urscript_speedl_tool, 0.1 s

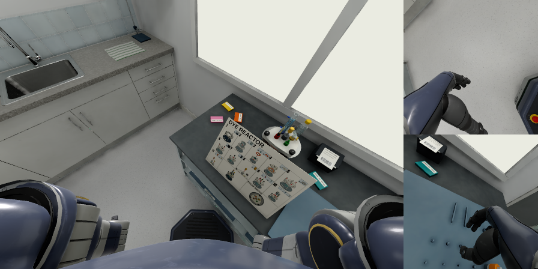R 537 627 -124, 0 100 0, 89 0 45, 40, tips 15 19 124, 24 74 125, 6 74 125, -10 40 66, -21 39 59. L -467 976 -56, 43 81 -40, 71 -57 -41, 96, tips 15 12 123, 21 -106 124, 4 -106 125, -13 -107 122, -28 -104 102. Base. Camera 1571, 0 82 57, 100 0 0

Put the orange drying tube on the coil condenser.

speedl(in_tool([-0.239, -0.016, 0.060, 0.01, -0.02, -0.20]), a=5) # right
rq_move(150) # right
set_thumb([0.000, 0.000, 0.000]) # right
set_index([0.000, 0.000, 0.000]) # right
set_middle([0.000, 0.000, 0.000]) # right
set_ring([0.000, 0.000, 0.000]) # right
set_little([0.000, 0.000, 0.000]) # right
speedl(in_tool([-0.003, 0.000, 0.001, 0.00, 0.00, 0.00]), a=5) # left
rq_move(0) # left
set_thumb([0.000, 0.000, 0.000]) # left
set_index([0.000, 0.000, 0.000]) # left
set_middle([0.000, 0.000, 0.000]) # left
set_ring([0.000, 0.000, 0.000]) # left
set_little([0.000, 0.000, 0.000]) # left
set_base([0.000, 0.000, 0.00])
